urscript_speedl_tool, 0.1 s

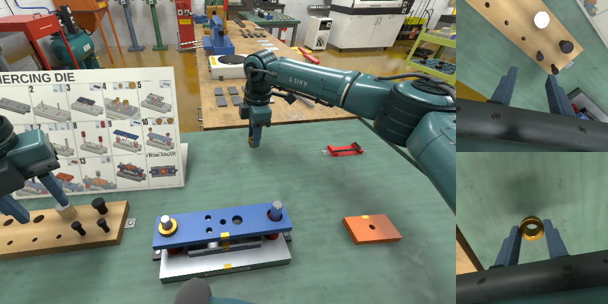R 77 363 496, 1 100 1, 15 1 -99, 34. L -304 286 203, -1 100 0, 79 0 61, 43. Base. Head -8 40. Camera 427, 0 64 77, 100 0 0

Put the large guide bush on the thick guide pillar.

speedl(in_tool([-0.021, 0.192, -0.103, 0.00, 0.00, 0.00]), a=5) # right
rq_move(255) # right
speedl(in_tool([-0.037, 0.145, 0.109, 0.00, 0.00, 0.00]), a=5) # left
rq_move(179) # left
set_base([0.000, 0.000, 0.00])
set_head([0.00, 0.00])
